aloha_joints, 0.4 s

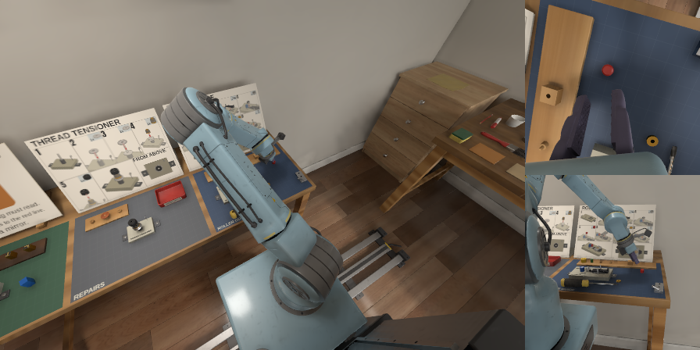R joints -23 54 -51 120 -90 -19 -22, 525 -179 61, 21 -41 -89, -88 -47 1, 26. Torso joints 551. Camera 7 148 713, 55 -30 -78, -48 -88 0
[-0.409, 0.944, -0.883, 2.094, -1.574, -0.326, -0.385, 0.37, 0.551]

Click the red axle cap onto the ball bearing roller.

[-0.290, 0.972, -0.827, 2.040, -1.470, -0.351, -0.544, 0.37, 0.551]
